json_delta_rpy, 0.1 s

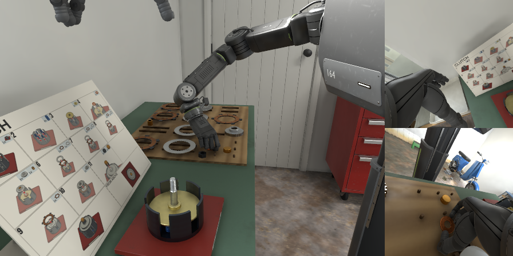R 390 -250 6, -11 -6 -99, -49 87 0, 20, tips 14 16 90, 14 60 91, 5 37 62, -8 34 55, -18 33 51. L 538 223 420, 0 0 -100, -100 0 0, 81, tips 13 10 103, 18 -89 104, 3 -90 105, -11 -90 102, -24 -88 86. Base. Camera 477 526 410, -4 -92 -38, -100 5 -3

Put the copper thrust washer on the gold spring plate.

{"right": {"grip": 0.20, "thumb": {"thumb_x": -0.2, "thumb_y": 1.5, "thumb_z": -0.2}, "index": {"index_x": 0.1, "index_y": -1.8, "index_z": -0.1}}}
